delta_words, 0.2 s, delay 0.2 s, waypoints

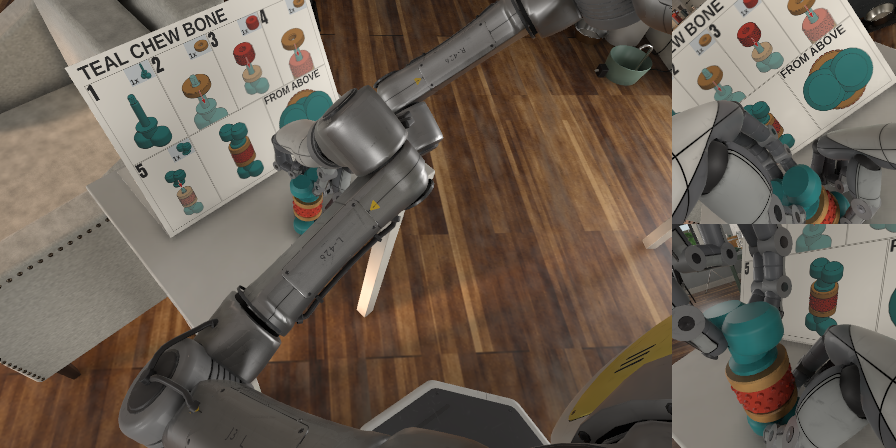R -12 671 455, -37 67 -65, -87 0 50, 12, tips 15 31 134, 17 68 135, 7 48 67, -11 46 60. L -13 567 453, 0 100 0, 67 0 -75, 30, tips 15 -26 134, 26 -72 135, 7 -73 135, -11 -44 72. Base. Camera 691, 5 84 54, 100 -6 0

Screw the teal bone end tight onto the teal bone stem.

R right 0 tipaway 0 close 12t498508498i501493498m500499502r500499501 L right 0 cw 19 close 20t504461485i498519493m499520491r500500498 B500501500
